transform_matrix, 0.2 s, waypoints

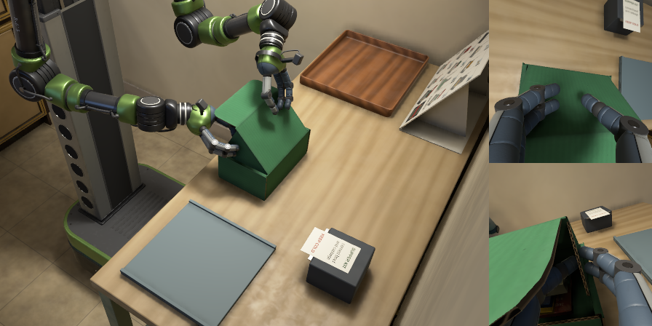R 561 -86 994, 97 1 -24, -3 -98 -18, 3, tips 0 3 142, 12 19 148, -12 25 146. L 607 38 1054, 42 -25 -87, -3 -96 26, 28, tips 0 23 145, 12 -22 147, -12 -22 146. Base. Camera 1058 -853 1830, -37 60 -70, 84 55 3
right matrix: 0.238 -0.030 0.971 0.561 -0.178 -0.984 0.014 -0.086 0.955 -0.176 -0.239 0.994; gripper: 0.003; thumb: 0.000 0.003 0.142; index: 0.012 0.019 0.148; middle: -0.012 0.025 0.146
left matrix: 0.909 -0.026 0.416 0.607 0.086 -0.965 -0.249 0.038 0.408 0.263 -0.874 1.054; gripper: 0.028; thumb: 0.000 0.023 0.145; index: 0.012 -0.022 0.147; middle: -0.012 -0.022 0.146
base: 0.000 0.000 0.000

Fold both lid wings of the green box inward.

right matrix: 0.238 -0.029 0.971 0.562 -0.177 -0.984 0.014 -0.086 0.955 -0.175 -0.239 0.994; gripper: 0.010; thumb: 0.000 -0.001 0.142; index: 0.012 0.023 0.148; middle: -0.012 0.030 0.146
left matrix: 0.909 -0.026 0.416 0.607 0.086 -0.965 -0.249 0.038 0.408 0.262 -0.875 1.054; gripper: 0.027
